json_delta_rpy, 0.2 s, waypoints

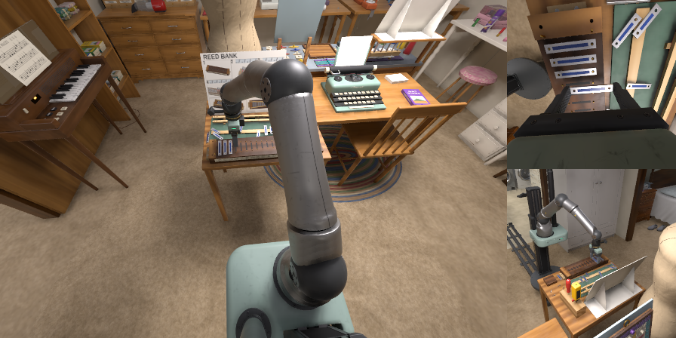R 614 168 836, 1 0 -100, 100 -1 1, 80. Camera 3 143 1452, 57 -5 -82, -10 -100 0

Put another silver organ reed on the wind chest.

{"arm": {"position": {"x": -25.3, "y": 2.3, "z": -11.0}, "rotation": {"roll": 0.0, "pitch": 0.5, "yaw": 0.5}, "grip": 0.65}}
